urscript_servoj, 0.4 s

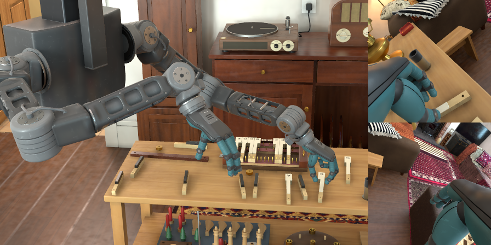R joints 82 31 -75 101 -129 87 -113, 588 -61 345, 0 0 -100, 100 0 0, 96, tips 15 -12 123, 21 106 124, 4 106 125, -13 107 122. L joints 15 42 -13 81 24 -57 35, 583 494 55, 0 0 -100, -91 -43 0, 21, tips 15 -29 125, 24 -65 126, 6 -65 125, -10 -41 66. Torso joints 394. Base. Camera 1409 -1121 1019, -60 69 -39, 76 64 -4
servoj([1.4272, 0.5335, -1.3161, 1.7674, -2.2570, 1.5216, -1.9793]) # right
rq_move(0) # right
set_thumb([0.015, -0.012, 0.123]) # right
set_index([0.021, 0.106, 0.124]) # right
set_middle([0.004, 0.106, 0.125]) # right
set_ring([-0.013, 0.107, 0.122]) # right
servoj([0.2535, 0.7400, -0.2280, 1.4112, 0.4122, -0.9944, 0.6044]) # left
rq_move(199) # left
set_thumb([0.015, -0.029, 0.125]) # left
set_index([0.024, -0.065, 0.126]) # left
set_middle([0.006, -0.065, 0.125]) # left
set_ring([-0.010, -0.041, 0.066]) # left
set_torso([0.394])
set_base([0.000, 0.000, 0.0000])

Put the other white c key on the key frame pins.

servoj([0.2585, 0.7168, -0.2414, 1.3645, 0.3938, -0.9553, 0.6009]) # left
rq_move(200) # left
set_thumb([0.015, -0.028, 0.125]) # left
set_base([0.000, 0.000, 0.0001])
